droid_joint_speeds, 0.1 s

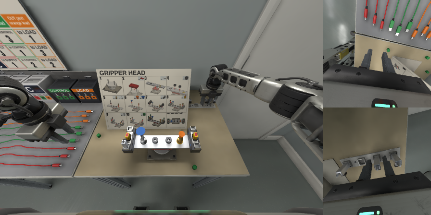R joints 73 28 -88 48 -98 76 19, 577 -268 883, -1 -1 -100, 3 -100 1, 31. L joints 87 90 -97 130 -96 82 131, 301 350 992, 0 0 -100, 100 1 0, 29. Torso joints 490. Base. Head 0 49. Camera 118 0 1360, 66 0 -75, 0 -100 0

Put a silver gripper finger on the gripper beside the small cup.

[0.00, 0.01, 0.00, 0.00, 0.00, 0.01, -0.01, 1.00, 0.00, 0.00, 0.00, 0.00, 0.00, 0.00, 0.00, 0.74, 0.000, 0.000, 0.000, 0.00, 0.00, 0.00]
